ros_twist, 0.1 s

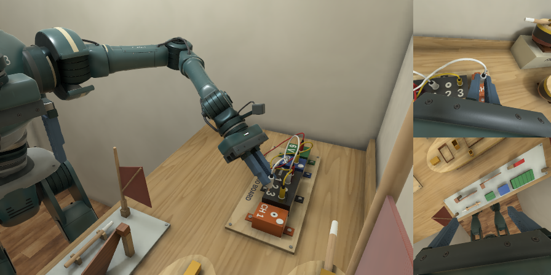R 415 -26 292, 0 0 -100, 0 -100 0, 110. L 576 385 126, 80 -9 -59, -9 -100 3, 11. Base. Camera 815 -73 516, -59 64 -49, 74 68 -1

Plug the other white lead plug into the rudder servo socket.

right_twist: {linear: {x: 0.000, y: 0.000, z: 0.000}, angular: {x: 0.00, y: 0.00, z: 0.00}}
right_gripper: {position: 0.110}
left_twist: {linear: {x: 0.043, y: -0.016, z: -0.070}, angular: {x: 0.00, y: 0.00, z: 0.00}}
left_gripper: {position: 0.000}
cmd_vel: {linear: {x: 0.000, y: 0.000}, angular: {z: 0.00}}
